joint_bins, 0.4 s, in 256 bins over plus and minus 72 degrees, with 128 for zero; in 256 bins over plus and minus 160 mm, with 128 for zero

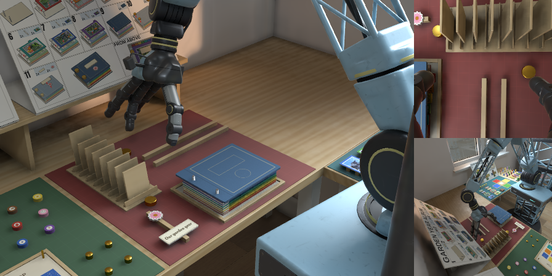R joints -2 33 -2 105 28 59 -21, 653 113 97, -20 39 -90, 98 9 -18, 130, tips 0 -79 176, 30 124 157, 0 75 178, -30 125 157. Torso joints 361. Camera -335 735 747, 68 -54 -50, -62 -78 0

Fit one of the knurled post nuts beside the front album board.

120 125 124 129 122 121 139 175 128 134 128 128 128 128 128 117 128 128 128 128 128
